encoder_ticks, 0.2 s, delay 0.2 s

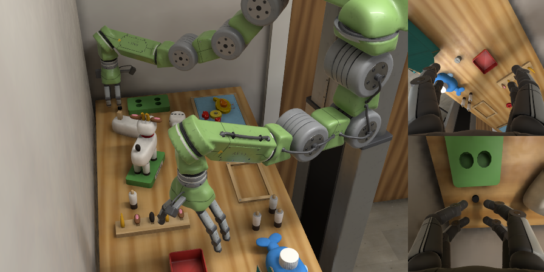R joints 50 35 16 43 143 113 20, 437 -625 43, 0 0 -100, 30 95 0, 28, tips 19 -22 147, 18 22 147, -18 21 147, -18 -21 147. L joints 6 -8 95 30 109 161 -135, 513 240 251, 0 0 -100, 53 -85 -1, 126, tips 18 74 147, 18 -74 147, -18 -74 147, -18 74 147. Torso joints 749. Base. Camera 832 943 1115, -35 -71 -62, -90 44 0
2620,2441,2226,2534,3674,3336,2277,28,19,-22,147,18,22,147,-18,21,147,-18,-21,147,2113,1955,3134,2387,3284,3876,511,126,18,74,147,18,-74,147,-18,-74,147,-18,74,147,749,0,0,2048

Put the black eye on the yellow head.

2621,2453,2199,2522,3694,3296,2296,28,19,-22,146,18,21,147,-18,21,147,-18,-21,147,2112,1955,3134,2387,3284,3876,511,126,18,74,147,18,-74,147,-18,-74,147,-18,74,147,749,0,0,2048
